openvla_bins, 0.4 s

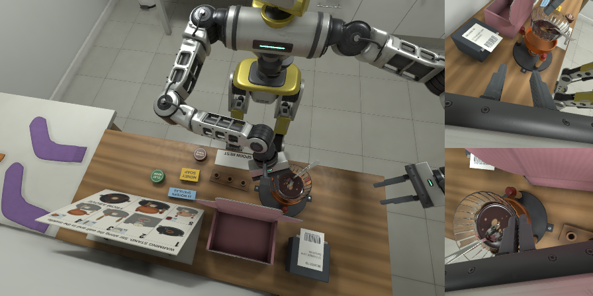R 168 123 725, 32 71 63, -94 28 18, 4. L 452 128 636, -77 34 55, -11 -91 40, 38. Base. Camera 889, -6 -40 -91

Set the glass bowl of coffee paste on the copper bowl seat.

129 133 141 128 126 127 0 128 128 128 128 128 128 87 128 128 128
